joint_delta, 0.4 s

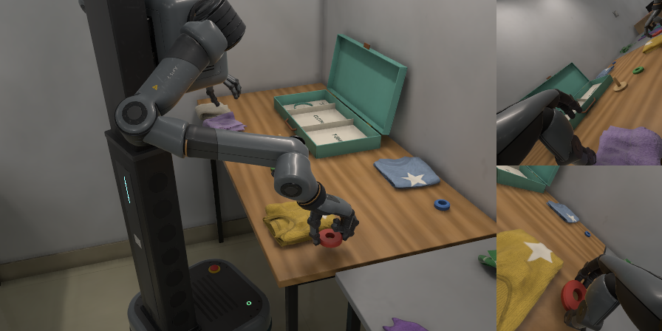R joints -61 11 39 123 66 -49 -35, 111 -545 51, 0 -1 -100, 96 -26 0, 51, tips 17 10 123, 26 78 125, 6 77 125, -14 43 56. L joints -40 88 -21 130 24 16 18, 339 236 112, 26 -34 -91, -56 71 -43, 69, tips 17 -4 123, 27 -90 124, 6 -90 125, -16 -90 121. Torso joints 721. Base. Camera -523 -1154 725, 49 72 -48, 81 -58 -5

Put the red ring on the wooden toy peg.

R486521481589486463521485t501512499i499494500m500494499r500500500 L500500500500500501500501t500501500i500500500m500500500r500500500
